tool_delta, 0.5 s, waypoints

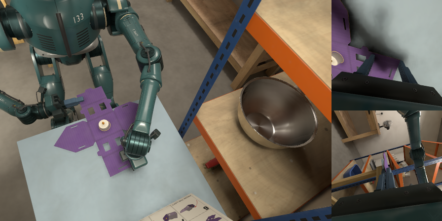R -216 819 505, 93 -11 35, -10 -99 -6, 1. L 4 802 272, -7 99 16, 46 17 -87, 66. Base. Camera 824, 14 85 51, 99 -16 0

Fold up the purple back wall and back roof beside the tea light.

R500501500500500501499 L499496498500500500499 B500500500
